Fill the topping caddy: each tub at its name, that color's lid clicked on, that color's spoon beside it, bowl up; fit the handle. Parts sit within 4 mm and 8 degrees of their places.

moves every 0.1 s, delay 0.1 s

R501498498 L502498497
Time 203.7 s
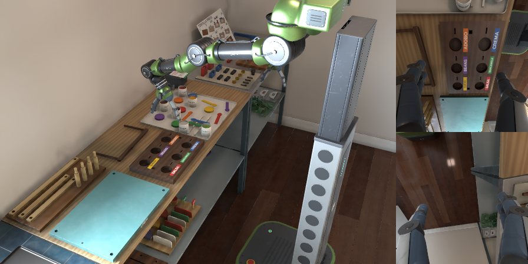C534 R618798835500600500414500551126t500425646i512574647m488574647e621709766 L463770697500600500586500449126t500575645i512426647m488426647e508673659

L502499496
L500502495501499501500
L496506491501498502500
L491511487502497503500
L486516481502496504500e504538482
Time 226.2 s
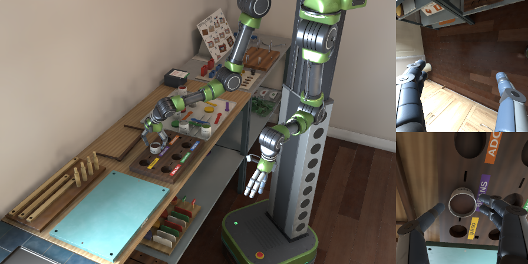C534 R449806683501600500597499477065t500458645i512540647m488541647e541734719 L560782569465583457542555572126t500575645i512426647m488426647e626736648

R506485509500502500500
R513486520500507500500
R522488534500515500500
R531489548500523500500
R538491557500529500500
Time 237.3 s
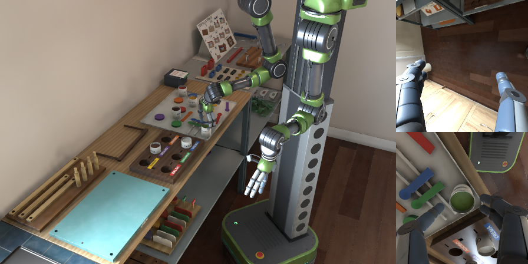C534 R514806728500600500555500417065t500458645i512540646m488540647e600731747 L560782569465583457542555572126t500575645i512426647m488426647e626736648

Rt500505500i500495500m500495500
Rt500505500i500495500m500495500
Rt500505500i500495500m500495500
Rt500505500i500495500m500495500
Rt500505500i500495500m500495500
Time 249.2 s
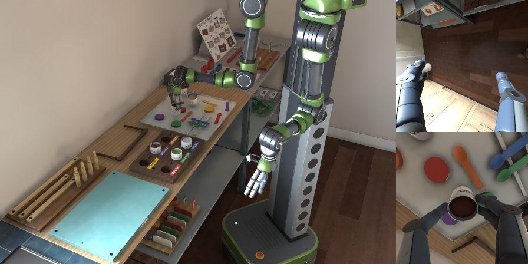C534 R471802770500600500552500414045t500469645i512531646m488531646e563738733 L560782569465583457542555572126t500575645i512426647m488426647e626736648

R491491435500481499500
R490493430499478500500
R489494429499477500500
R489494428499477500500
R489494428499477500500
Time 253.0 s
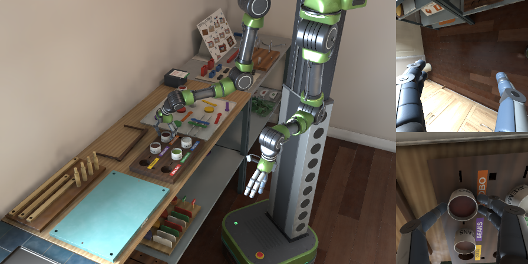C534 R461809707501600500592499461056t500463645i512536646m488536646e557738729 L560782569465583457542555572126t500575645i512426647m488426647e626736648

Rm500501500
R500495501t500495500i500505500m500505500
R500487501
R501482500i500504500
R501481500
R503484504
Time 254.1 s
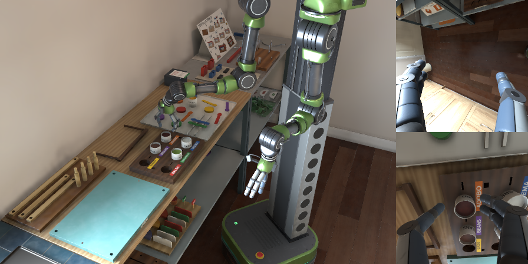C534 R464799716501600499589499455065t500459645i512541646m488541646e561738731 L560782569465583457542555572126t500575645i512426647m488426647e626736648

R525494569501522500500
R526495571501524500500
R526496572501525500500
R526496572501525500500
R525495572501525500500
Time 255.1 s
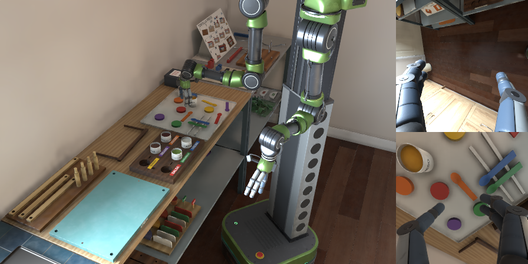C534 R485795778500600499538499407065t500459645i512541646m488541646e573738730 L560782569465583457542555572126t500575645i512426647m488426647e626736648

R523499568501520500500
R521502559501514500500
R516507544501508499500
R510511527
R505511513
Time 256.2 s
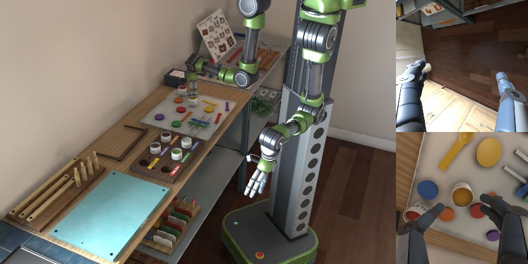C534 R494799805500600500514500401065t500459645i512541646m488541646e564738735 L560782569465583457542555572126t500575645i512426647m488426647e626736648

R501518499
R501524499
R501523500t500505500i500496500m500496500
R501520500i500495500m500495500
R501515500i500495500m500495500
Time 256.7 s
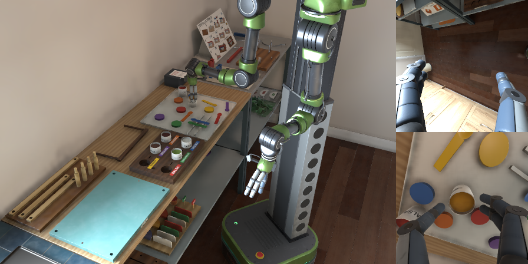C534 R494807805500600500514499401062t500461645i512539646m488539646e564738735 L560782569465583457542555572126t500575645i512426647m488426647e626736648

R501509500t500505500i500495500m500495500
Rt500505500i500495500m500495500
Ri500495500m500495500
Rt500504500i500495500m500495500
Rt500504500i500495500m500495500
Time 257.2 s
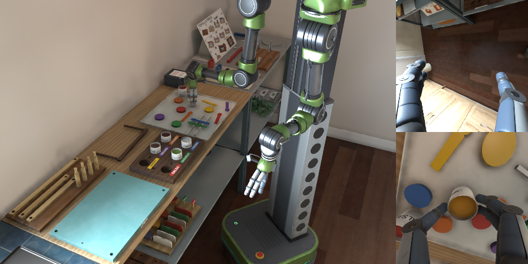C534 R494810805500600500514500401048t500467645i512532646m488532646e563738735 L560782569465583457542555572126t500575645i512426647m488426647e626736648

Rt500499500i500501500m500499500
Rt500503500i500498500m500498500
Rt500508499i500494499m500495499
Rt500512497i500491498m500492498
R501498500
R501491500i500491498m500491498
R501483500t500510498
R501480499
R501481498
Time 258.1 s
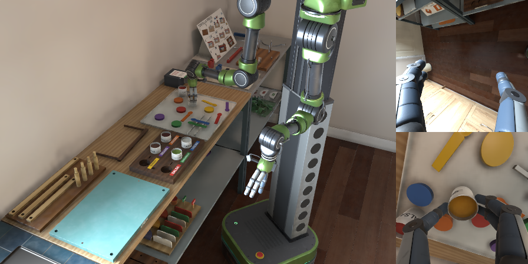C534 R494808805500600500514500401045t500469645i512531646m488531646e563738735 L560782569465583457542555572126t500575645i512426647m488426647e626736648

R498483491
R494484481500499500500
R487486465500495500500
R481488450500491500500
R477490440500485500500
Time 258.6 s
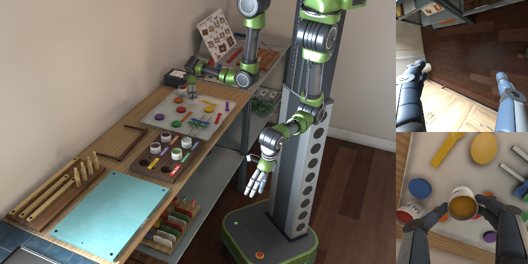C534 R492801800500600500516500401045t500469645i512531646m488530646e566738733 L560782569465583457542555572126t500575645i512426647m488426647e626736648

R476491435500480500500
R476491433500476500500
R475492432499475500500
R475492433499474500500
R475492433499474500500
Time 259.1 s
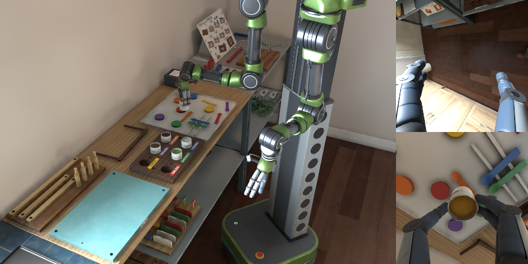C534 R482797772501600501544501410045t500469645i512531646m488530646e572738731 L560782569465583457542555572126t500575645i512426647m488426647e626736648

R475492432499474500500
R474492432499474501500
R474492432499474501500
R474492433499474500500
R474492432499474500500
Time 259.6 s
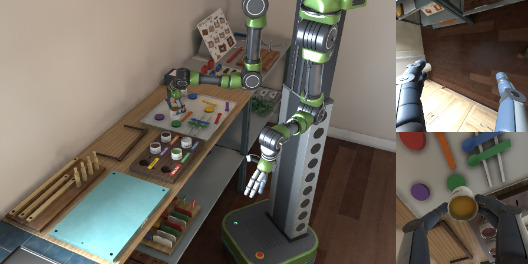C534 R469793739500600501577500436045t500469645i512531646m488530646e568738733 L560782569465583457542555572126t500575645i512426647m488426647e626736648

R474492432498474500500
R474492432499473500500
R474492432499473500500
R474491432499474500500
R474491433499474500500
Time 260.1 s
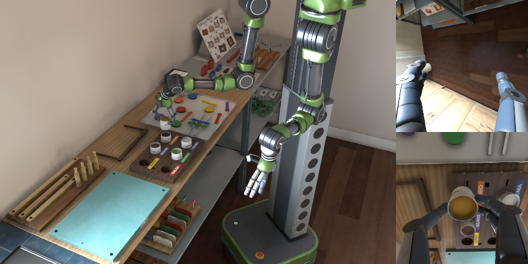C534 R459791712501600501595499468045t500469645i512531646m488530646e558738730 L560782569465583457542555572126t500575645i512426647m488426647e626736648

R474491433499474500500
R474491433499474500500
R475492433498475500500
R475493433498476500500
R476498436499479500500
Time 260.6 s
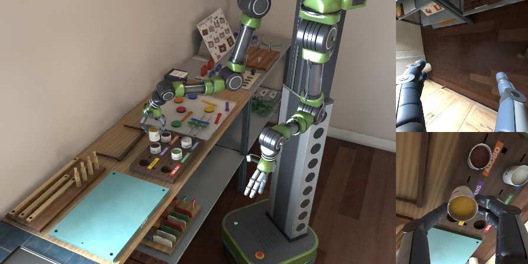C534 R447788682501600501600499506045t500469645i512531646m488530646e542734721 L560782569465583457542555572126t500575645i512426647m488426647e626736648

R478506441499484500500
R483519455499490500500
R489530470499494500500
R495534486
R498530496
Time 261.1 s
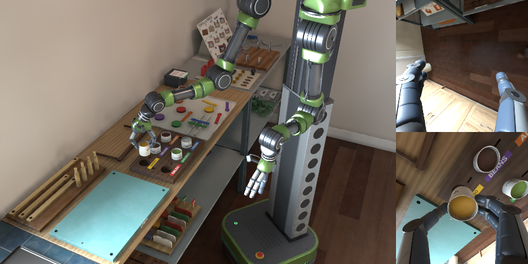C534 R438794658502600501595498530045t500469645i512531646m488530646e526726708 L560782569465583457542555572126t500575645i512426647m488426647e626736648

R500519501
hold
hold
hold
hold
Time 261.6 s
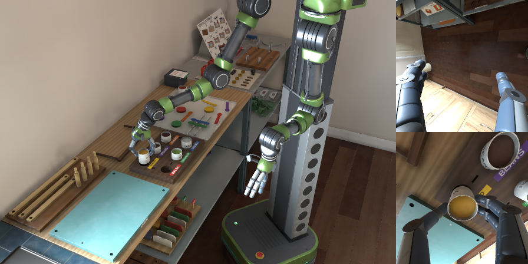C534 R438801657502600500595498530045t500469645i512531646m488530646e525725707 L560782569465583457542555572126t500575645i512426647m488426647e626736648

R501502501500500501500
R501505501
R502508501501500501500
R501509501
R501510501
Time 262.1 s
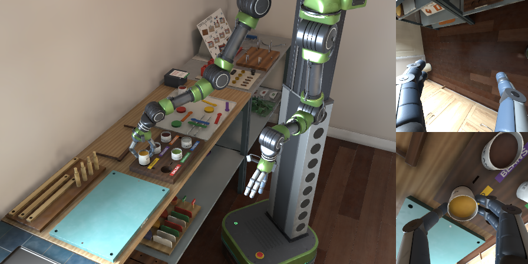C534 R438803658501600501595499530045t500469645i512531646m488530646e525725707 L560782569465583457542555572126t500575645i512426647m488426647e626736648

R501512501
R501512501
R501511501
R501507500
hold
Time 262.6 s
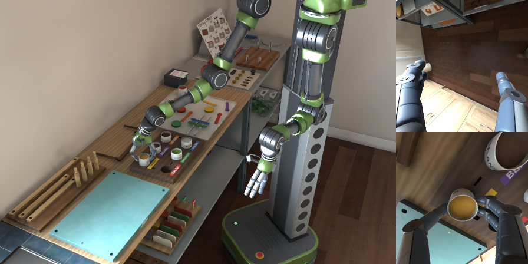C534 R438809658501600501595499530045t500469645i512531646m488530646e524724706 L560782569465583457542555572126t500575645i512426647m488426647e626736648

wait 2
R501499501t500508499i500493499m500493499
Rt500503500i500498500m500498500
Rt500499500i500501500m500501500
Rt500498500i500502500m500502500
Rt500497500i500503500m500503500
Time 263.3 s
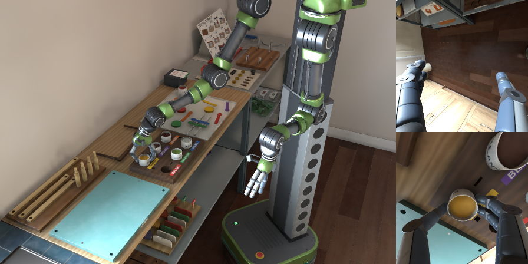C534 R438809658501600501595499530051t500465645i512534647m488534647e523723705 L560782569465583457542555572126t500575645i512426647m488426647e626736648

Rt500496500i500504500m500504500
hold
Rm500503500
Rt500498500
Ri500501500
R501498501t500496500i500504500m500504500
R501492501t500495500i500505500m500505500
R501485501
R501482501
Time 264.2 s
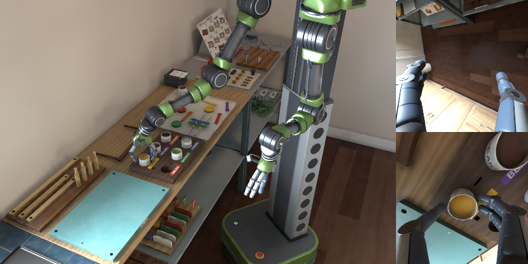C534 R438808658501600501595499530063t500459645i512540647m488539647e524724706 L560782569465583457542555572126t500575645i512426647m488426647e626736648

R501482501
R501484505
R503486511500501500500
R507489527500504500500
R511490544500507500500
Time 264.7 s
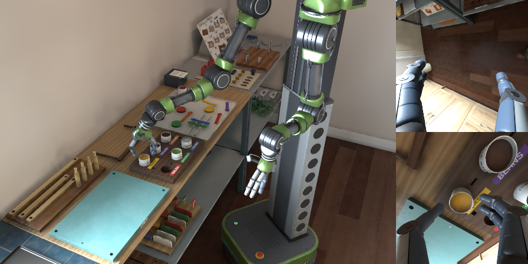C534 R439801661500600501596499528066t500458645i512541647m488541647e528727709 L560782569465583457542555572126t500575645i512426647m488426647e626736648

R515493561500512500500
R517494570500517500500
R518496574500523500500
R518497575500527500500
R518498574500529500500
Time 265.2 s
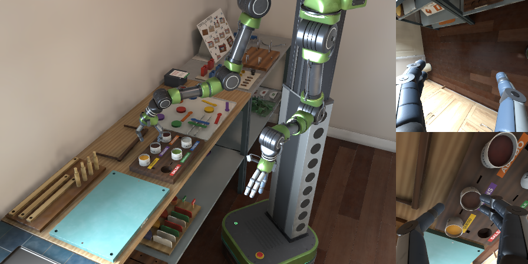C534 R445798687500600500600500506066t500458645i512541647m488541647e540734721 L560782569465583457542555572126t500575645i512426647m488426647e626736648

R517498574501529500500
R518497574501529500500
R518497575501529500500
R518498575501529500500
R518498575501529500500
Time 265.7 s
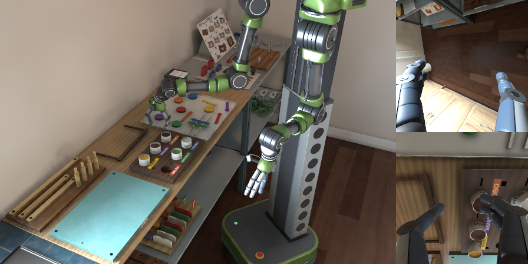C534 R452797720500600500593500463066t500458645i512541647m488541647e552737729 L560782569465583457542555572126t500575645i512426647m488426647e626736648

R518497575501529500500
R518497575501529500500
R517497575501529500500
R517497574501529500500
R518498575501529500500
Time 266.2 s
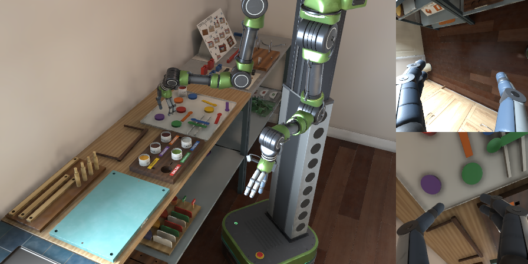C534 R460796756500600500564499423066t500458645i512541647m488541647e557738734 L560782569465583457542555572126t500575645i512426647m488426647e626736648

R518498575501529500500
R518498575501529500500
R517497575501529500500
R517497575501529500500
R517496575501529500500
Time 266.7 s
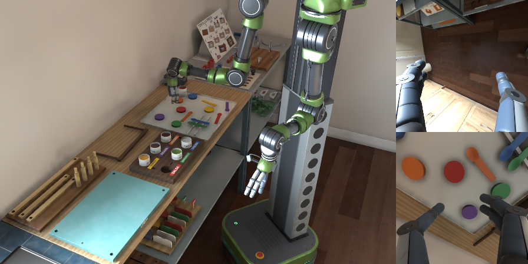C534 R468796789500600500525500403066t500458645i512541647m488541647e552737739 L560782569465583457542555572126t500575645i512426647m488426647e626736648

R518497575500529500500
R518497575501528500500
R518497575501525500500
R517497573501521500500
R516500565501514500500
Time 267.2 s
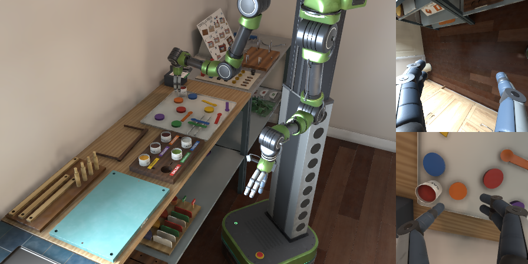C534 R474795818500600499488499401066t500458645i512541647m488541647e543734749 L560782569465583457542555572126t500575645i512426647m488426647e626736648

R514504554501509500500
R510509535
R506511520
R503509507
hold
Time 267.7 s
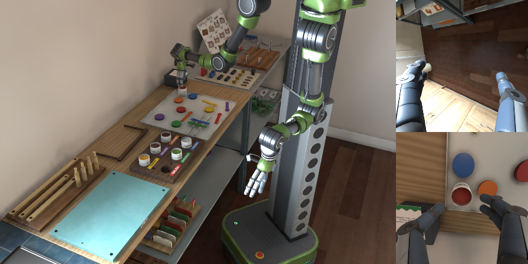C534 R478798837500600500478500403066t500458645i512541647m488541647e537729761 L560782569465583457542555572126t500575645i512426647m488426647e626736648

hold
R501499500500500500500
hold
hold
hold
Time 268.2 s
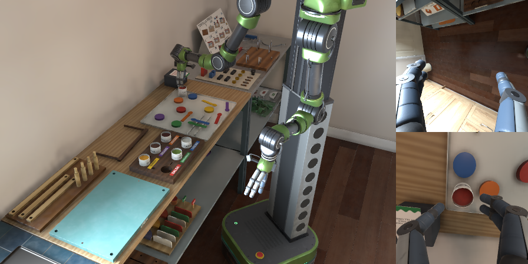C534 R478799837500600500478500403066t500458645i512541647m488541647e536728761 L560782569465583457542555572126t500575645i512426647m488426647e626736648

hold
hold
R501498498
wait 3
R502508499
R502518499
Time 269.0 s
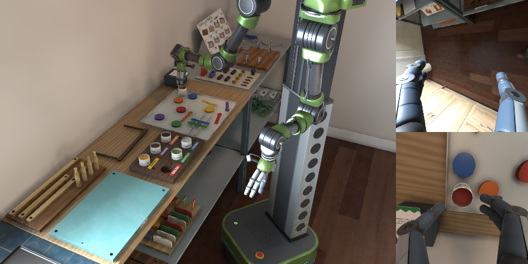C534 R478799837500600500478500403066t500458645i512541647m488541647e536729761 L560782569465583457542555572126t500575645i512426647m488426647e626736648

R502524499
R501523499t500505500i500496500m500496500
R501519499i500495500m500495500
R501515499t500505500i500495500m500495500
R501508499t500505500i500495500m500495500
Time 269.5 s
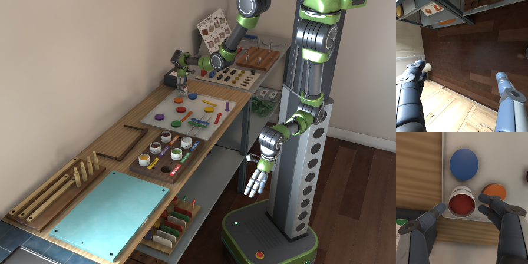C534 R478809837500600500478500403059t500462645i512538647m488538647e535727763 L560782569465583457542555572126t500575645i512426647m488426647e626736648

Rt500505500i500495500m500495500
Rt500505500i500495500m500495500
Rt500505500i500495500m500495500
Rt500504500i500495500m500495500
Rt500500501i500499500m500499500
Rt500504499i500497499m500497499
Rt500509498i500494499m500494499
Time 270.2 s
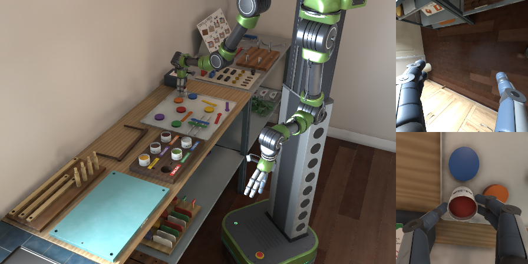C534 R478810837500600500478500403046t500468645i512531647m488531647e534727763 L560782569465583457542555572126t500575645i512426647m488426647e626736648

Rt500512497i500492498m500492498
R501498500
R501490500t500511498i500491498m500491498
R501482500
R502479500
R502481498
R501484491
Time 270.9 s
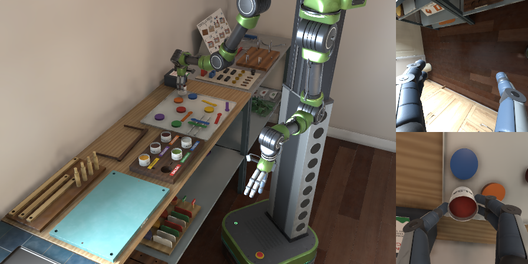C534 R478806837500600500478500403045t500469645i512531646m488531646e535728762 L560782569465583457542555572126t500575645i512426647m488426647e626736648

R500485482500499500500
R499486465500496500500
R498488450500493500500
R497490437500489500500
R496491432500486500500
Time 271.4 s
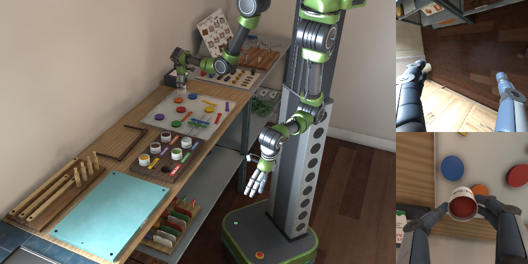C534 R478800827500600500481500402045t500469645i512531646m488531646e540732754 L560782569465583457542555572126t500575645i512426647m488426647e626736648

R496492429499482500500
R496493429499479500500
R497494429499478500500
R496494429500478500500
R496494429499478500500
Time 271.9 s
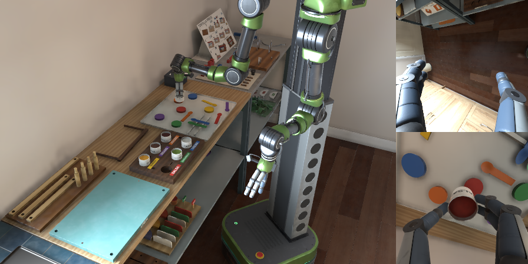C534 R475797793500600501512500401045t500469645i512531646m488531646e557738737 L560782569465583457542555572126t500575645i512426647m488426647e626736647

R496493429499477500500
R496493430499477500500
R496493430499477500500
R496494429499477500500
R496494429499477500500
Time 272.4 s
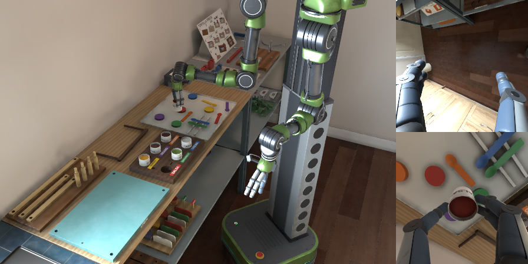C534 R473794765501600501541501409045t500469645i512531646m488531646e565738733 L560782569465583457542555572126t500575645i512426647m488426647e626736648

R496494429499477500500
R495493429499478500500
R495494429499478500500
R495494429499478500500
R495494429499477500500
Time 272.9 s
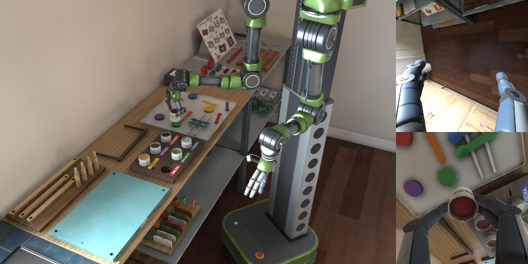C534 R471792734501600501570500428045t500469645i512531646m488531646e569738733 L560782569465583457542555572126t500575645i512426647m488426647e626736648

R495493429499477500500
R494493429498477500500
R495493429498477500500
R495494429499477500500
R495494429499478500500
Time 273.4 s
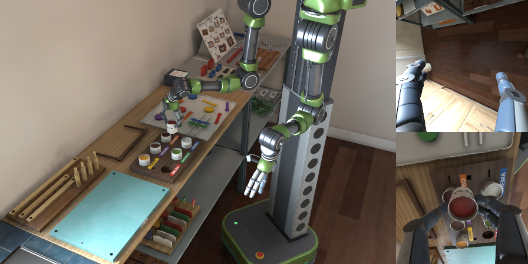C534 R469789702500600501590500456045t500469645i512531646m488531646e563738731 L560782569465583457542555572126t500575645i512426647m488426647e626736648

R494493429499478500500
R495493429499478499500
R495493429499478499500
R496494430499480500500
R496500433499484500500
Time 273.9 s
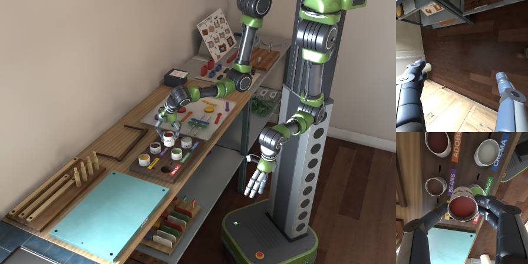C534 R467787668501600501600499492045t500469645i512531646m488531646e550736719 L560782569465583457542555572126t500575645i512426647m488426647e626736648

R497508439499488500500
R497521453499493500500
R498531469499496500500
R499534486
R500529495
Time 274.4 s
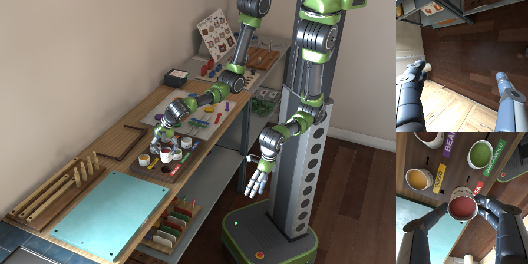C534 R465793646501600501600499506045t500469645i512531646m488531646e543732709 L560782569465583457542555572126t500575645i512426647m488426647e626736648

R501518500
hold
hold
hold
hold
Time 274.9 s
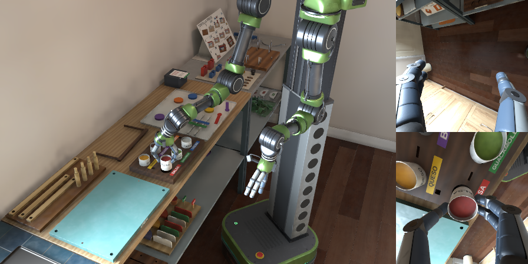C534 R465801645501600500600499507045t500469645i512531646m488531646e542731707 L560782569465583457542555572126t500575645i512426647m488426647e626736648

hold
hold
R500500503
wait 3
R500502501499500501500
R501505501
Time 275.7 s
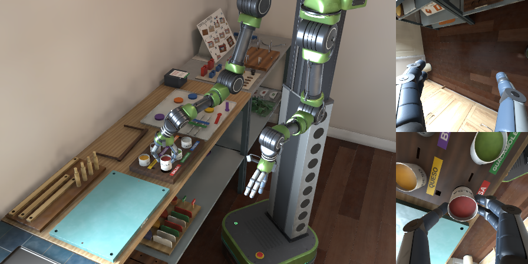C534 R465801646501600500600499507045t500469645i512531646m488531646e542731708 L560782569465583457542555572126t500575645i512426647m488426647e626736648

R501508501
R501508501
R500510500
R500512501
R501513501
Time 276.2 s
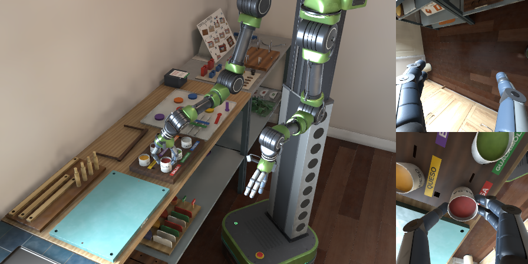C534 R465804645500600500600500507045t500469645i512531646m488531646e542731707 L560782569465583457542555572126t500575645i512426647m488426647e626736648

R501511501
R501507501
hold
hold
hold
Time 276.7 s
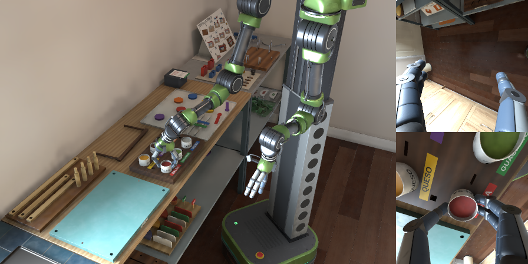C534 R465809646501600500600499507045t500469645i512531646m488531646e541731707 L560782569465583457542555572126t500575645i512426647m488426647e626736648

Rt500508498i500493499m500493499
Rt500503500i500498500m500498500
Rt500499500i500501500m500501500
Rt500498500i500502500m500502500
Rt500497500i500503500m500503500
Rt500496500i500504500m500504500
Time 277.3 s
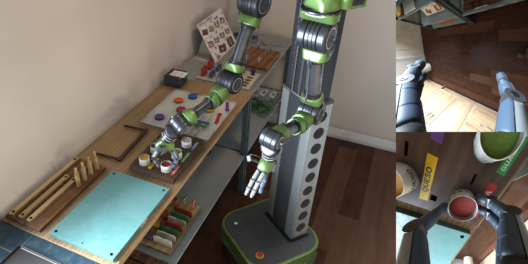C534 R465809646500600500600500507049t500467645i512533647m488533647e541731707 L560782569465583457542555572126t500575645i512426647m488426647e626736648

Rt500496500i500504500m500504500
hold
Rt500498500m500501500
hold
R501498500t500496500i500504500m500504500
R501491500t500495500
R500483501i500504500
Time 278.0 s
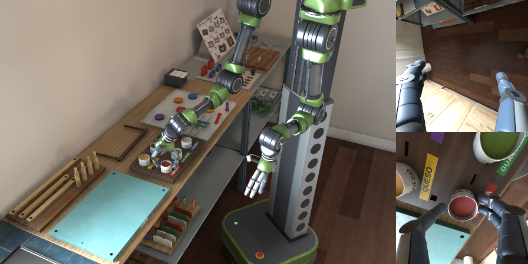C534 R465808645500600500600500507062t500460645i512539647m488539647e541731707 L560782569465583457542555572126t500575645i512426647m488426647e626736648

R500480501
R501482503
R502485509
R503488520500502500500
R503490538500506500500
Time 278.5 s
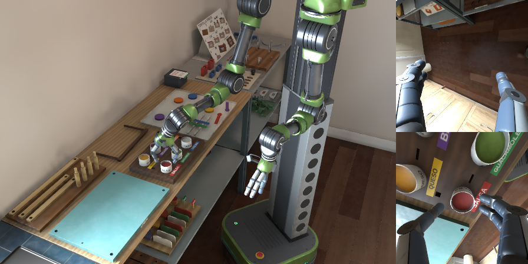C534 R465801647500600500600500507066t500458645i512541647m488540647e543732708 L560782569465583457542555572126t500575645i512426647m488426647e626736648

R505493555500510500500
R505495569500515500500
R506497576500519500500
R507498579500522500500
R507499579500522500500
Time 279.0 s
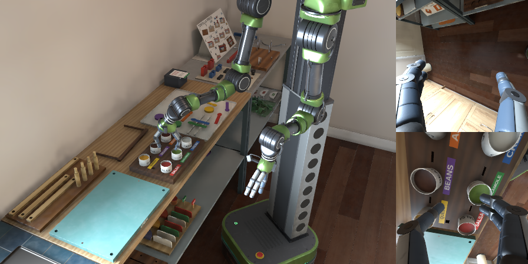C534 R467799676500600499599500483066t500458645i512541647m488540647e555737724 L560782569465583457542555572126t500575645i512426647m488426647e626736648

R507499579501522499500
R506499579501522499500
R506499579501522499500
R507499579501522500500
R507499579501523500500
